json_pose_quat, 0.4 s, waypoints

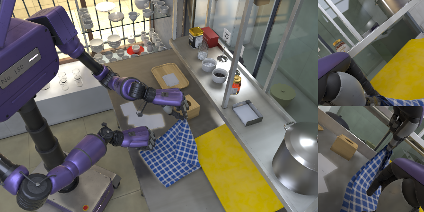R 683 212 76, 26 24 -94, 68 64 35, 29, tips 26 43 218, 33 120 219, 6 76 130, -17 70 116, -37 68 104. L 853 387 248, 43 22 -87, -82 -31 -48, 0, tips 27 -65 218, 29 -91 220, 11 -79 109, -18 -75 98, -39 -73 89. Camera 1171 -641 1476, -29 62 -73, 91 42 -1
{"right": {"position": [0.683, 0.212, 0.076], "rotation": [0.073, 0.392, 0.902, 0.165], "gripper": 0.029, "thumb": [0.026, 0.043, 0.218], "index": [0.033, 0.120, 0.219], "middle": [0.006, 0.076, 0.130], "ring": [-0.017, 0.070, 0.116], "little": [-0.037, 0.068, 0.104]}, "left": {"position": [0.853, 0.387, 0.248], "rotation": [0.219, -0.801, 0.543, -0.123], "gripper": 0.000, "thumb": [0.027, -0.065, 0.218], "index": [0.029, -0.091, 0.220], "middle": [0.011, -0.079, 0.109], "ring": [-0.018, -0.075, 0.098], "little": [-0.039, -0.073, 0.089]}}

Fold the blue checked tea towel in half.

{"right": {"position": [0.676, 0.207, 0.069], "rotation": [0.048, 0.396, 0.911, 0.105], "gripper": 0.028, "index": [0.034, 0.120, 0.219], "middle": [0.005, 0.076, 0.130], "ring": [-0.018, 0.070, 0.116]}, "left": {"rotation": [0.197, -0.807, 0.545, -0.109], "thumb": [0.027, -0.080, 0.214], "index": [0.032, -0.077, 0.216], "little": [-0.038, -0.073, 0.089]}}
